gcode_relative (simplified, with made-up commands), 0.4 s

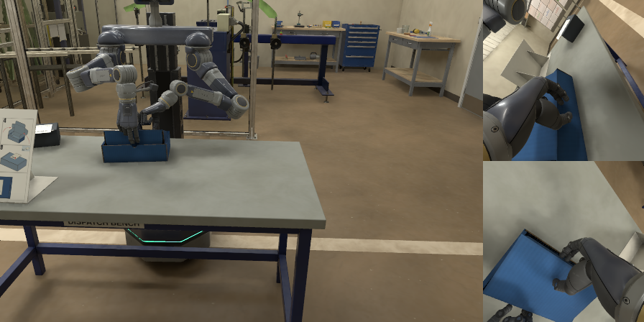R 539 2 112, -53 -5 -85, 84 9 -53, 48, tips 15 16 124, 24 79 125, 6 78 125, -10 41 67, -21 39 60. L 385 7 67, 32 -10 -94, -25 95 -19, 23, tips 15 -28 124, 24 -66 125, 6 -65 125, -10 -40 66, -21 -39 59. Base. Camera 1927 407 601, -92 1 -40, 0 100 2

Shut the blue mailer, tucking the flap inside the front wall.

T1 G91 G1 X15.0 Y1.4 Z1.0 A0.4 B-3.2 C0.3 S45.7
T1 M100 (index) -1.0 -1.0 -0.2
T2 G91 G1 X0.0 Y0.0 Z0.0 A0.0 B0.0 C0.0 S24.4
T2 M100 (middle) -0.5 -1.4 0.8
